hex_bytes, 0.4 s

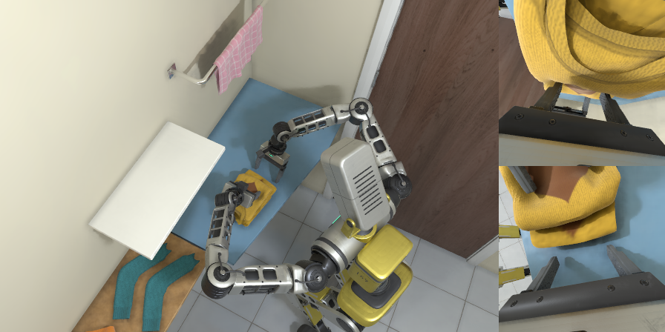R 68 1526 861, -24 93 -29, -78 0 62, 90. L -4 1484 768, 37 72 59, -85 0 52, 70. Base. Camera 1554, 0 86 50, 100 0 0

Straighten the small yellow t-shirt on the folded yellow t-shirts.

8647ED87E8008008002EA82580182D8008008005C4800800800
